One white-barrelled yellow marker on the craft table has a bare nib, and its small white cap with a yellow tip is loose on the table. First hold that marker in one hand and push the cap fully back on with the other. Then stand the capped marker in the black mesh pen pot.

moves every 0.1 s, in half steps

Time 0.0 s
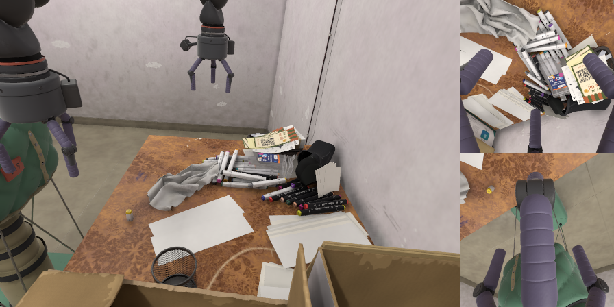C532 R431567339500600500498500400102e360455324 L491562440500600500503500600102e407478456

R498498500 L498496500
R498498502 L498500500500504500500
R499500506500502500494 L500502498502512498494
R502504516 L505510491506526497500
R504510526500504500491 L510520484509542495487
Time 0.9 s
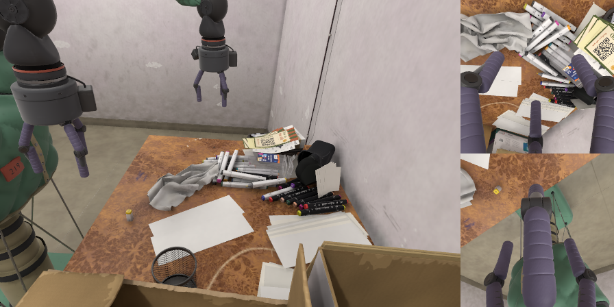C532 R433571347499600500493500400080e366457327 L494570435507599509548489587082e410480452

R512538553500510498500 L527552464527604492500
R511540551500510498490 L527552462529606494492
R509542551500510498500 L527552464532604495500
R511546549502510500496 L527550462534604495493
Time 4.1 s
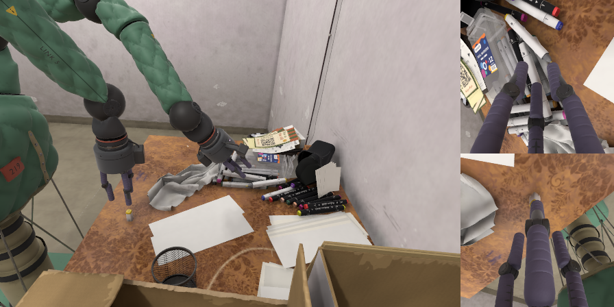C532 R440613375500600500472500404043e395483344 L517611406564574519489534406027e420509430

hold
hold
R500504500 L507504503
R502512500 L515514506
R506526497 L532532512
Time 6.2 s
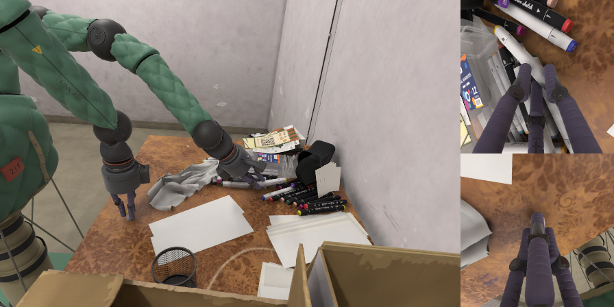C532 R442627374500600500472500404016e401494345 L530625410564574520489534406018e424530428

hold
hold
hold
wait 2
R498492500 L494484501
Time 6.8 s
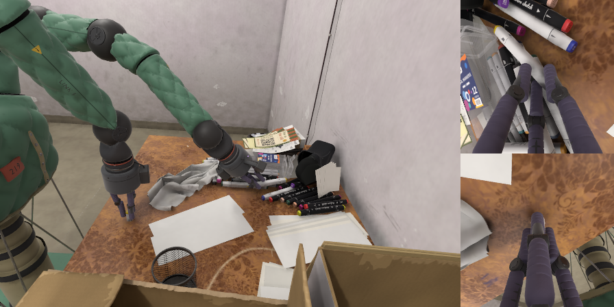C532 R442627374500600500472500404015e401494345 L530625410564574520489534406018e424530428

R498484500 L490468499
R500468500502500500500 L481440497498496502500
R500452500504500499500 L469422492495494505500
R508438499510502497500 L450422487490484512500
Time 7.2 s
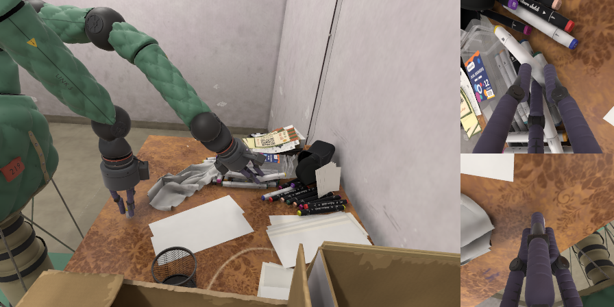C532 R442623374500600501472501404015e399490344 L528617409563575520491533406018e423522429

R514428498517502493500 L431436482484476518500
R518428495525502492500 L418452477479470523500
R521428495529504490500 L414462476477468525500
R523430493531504490500 L411468474475466526500
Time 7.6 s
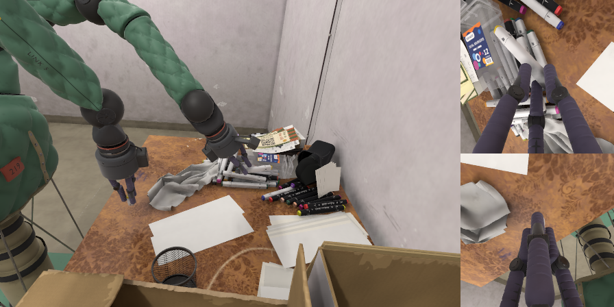C532 R445611373504599513471514405015e395482338 L516608406552583520502522402018e421508429

R525430492531504490500 L411470474476466528500
R525430494531504490500 L411470474476466528500
R525430494531504490500 L411470472476466528500
R525430494531504488500 L411470474476464528500
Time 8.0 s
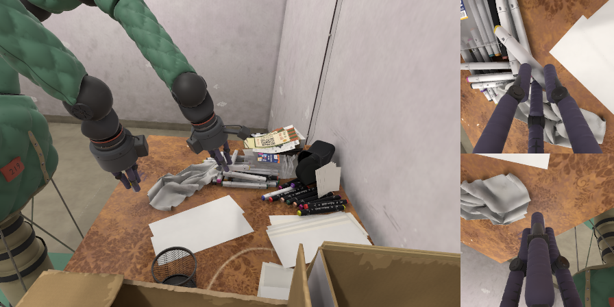C532 R449600372511595530470532410015e390476331 L502604401535592516519510402018e418498429

R525428494533504487500 L411470472476464528500
R525430494533502487500 L413468472476466528500
R525428494533502487500 L413468472476466528500
R525428494531502490500 L413468474476466528500
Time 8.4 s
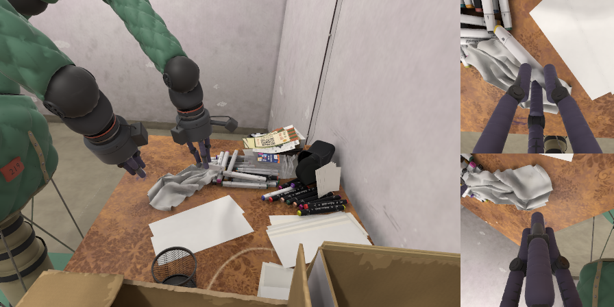C532 R454589371518587546471550418015e385472326 L487599396518598508537501407018e414490431

R526430496531504490500 L413468474476466528500
R527440502531504490500 L417470473475468526500
R528454512529504490500 L424472477477470523500
R525480523521502491500 L441478480482476519500
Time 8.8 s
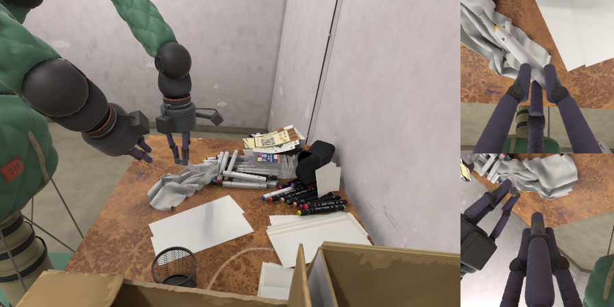C532 R459579371524576560473565429015e382471323 L474594392504600497554496416018e411484434

R523502531513502494500 L458482488488482514500
R514516528 L475488493
R509514523
R504508514
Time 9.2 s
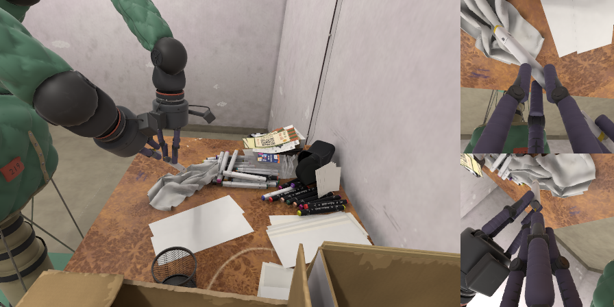C532 R462580375526572564474569433015e385475323 L469593390498600492561495421018e410481435

hold
hold
hold
R501504510
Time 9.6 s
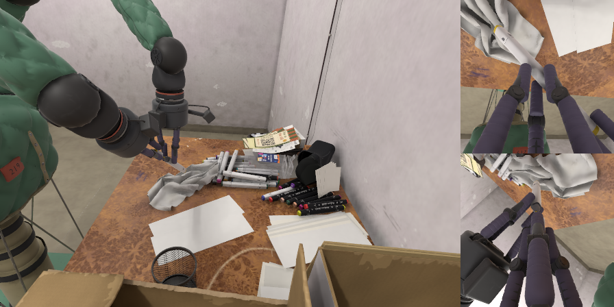C532 R462581376526572564474569433015e385475324 L469592390498600492561495421018e409481435

R505510518498498500500
R507516523
R507518523498500500500
R507518521
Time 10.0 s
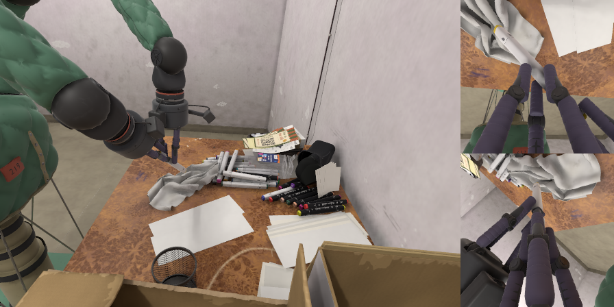C532 R464584379525573564474569432015e388477325 L469593390498600492561495421018e409481435

R505518521
R505518520
R503516518
R500510514
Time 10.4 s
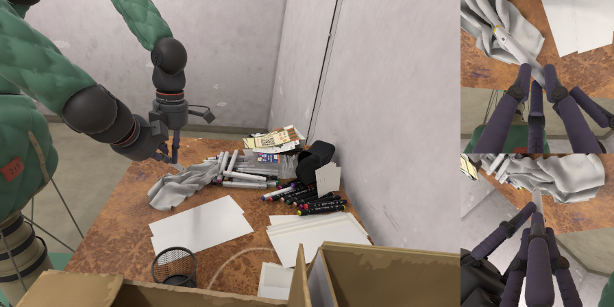C532 R465587381526573564474569432015e390479327 L469593391498600492561495421018e410481435

L498496498
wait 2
R497498505
R496494501
R496492499
